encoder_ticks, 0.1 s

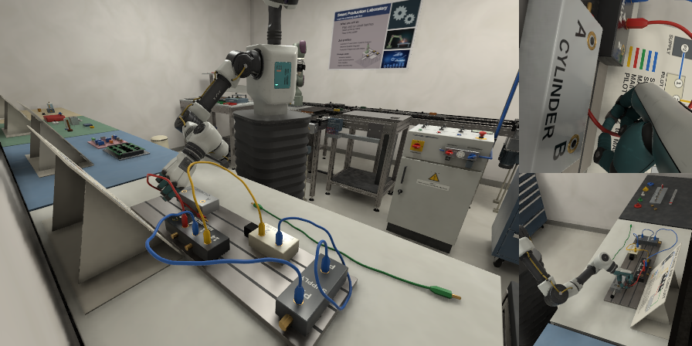R joints -9 45 101 -8 -78 19, 348 -590 50, -32 -63 -71, 92 -38 -8, 0, tips 18 37 106, 19 52 107, 7 45 63, -10 43 56, -22 42 51. Torso joints 434. Base. Camera 1033 -638 385, -81 44 -38, 47 88 0
1946,2557,3193,1960,1165,2266,0,18,37,106,19,52,107,7,45,63,-10,43,56,-22,42,51,434,0,0,2048

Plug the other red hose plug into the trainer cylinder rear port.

1966,2573,3243,1970,1086,2271,0,18,45,102,21,43,103,7,45,63,-10,43,56,-21,41,51,434,0,0,2048
